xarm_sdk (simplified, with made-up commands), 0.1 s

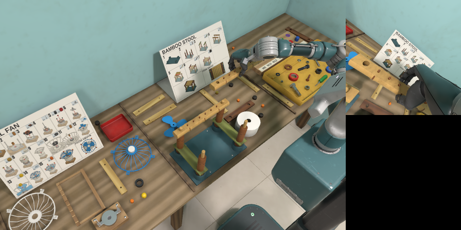R 541 -174 291, 1 -1 -100, 100 0 1, 28, tips 16 21 124, 24 64 125, 6 64 125, -10 40 60, -20 38 54. Base. Camera -17 624 1181, 48 -37 -80, -61 -79 0
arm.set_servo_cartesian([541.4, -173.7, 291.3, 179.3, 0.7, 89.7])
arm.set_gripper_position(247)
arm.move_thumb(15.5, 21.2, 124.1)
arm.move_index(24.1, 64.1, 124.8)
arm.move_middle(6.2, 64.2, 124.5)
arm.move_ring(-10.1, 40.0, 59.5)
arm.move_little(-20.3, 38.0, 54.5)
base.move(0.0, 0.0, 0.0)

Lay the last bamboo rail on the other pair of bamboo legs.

arm.set_servo_cartesian([541.4, -174.5, 291.5, 179.3, 0.7, 89.7])
arm.set_gripper_position(116)
arm.move_thumb(18.4, 54.0, 112.9)
arm.move_index(21.4, 47.3, 118.8)
arm.move_middle(5.4, 48.3, 117.6)
arm.move_ring(-10.4, 40.3, 58.9)
arm.move_little(-19.5, 37.8, 54.7)
base.move(-37.4, 48.6, 0.1)
